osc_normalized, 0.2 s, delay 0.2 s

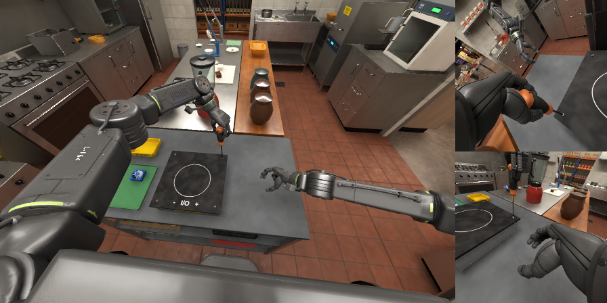R 419 -117 173, -13 51 -85, 97 25 1, 44, tips 12 11 104, 20 67 105, 5 68 105, -8 34 55, -18 33 50. L 585 82 257, 0 0 -100, 43 90 0, 26, tips 13 -18 104, 20 -57 105, 6 -57 105, -9 -36 47, -18 -35 43. Base. Head 6 52. Camera 130 6 720, 62 6 -78, 10 -99 0

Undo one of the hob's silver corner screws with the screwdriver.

[0.000, 0.000, 0.000, 0.000, 0.000, 0.000, -0.10, 0.000, 0.000, 0.000, 0.000, 0.000, 0.000, 0.000, 0.000, 0.000, 0.000, 0.000, 0.000, 0.000, 0.000, 0.000, -0.001, 0.001, -0.013, 0.000, 0.000, 0.000, 0.73, 0.000, 0.000, 0.000, 0.000, 0.000, 0.000, 0.000, 0.000, 0.000, 0.000, 0.000, 0.000, 0.000, 0.000, 0.000, 0.000, 0.000, 0.000, 0.000, 0.000]
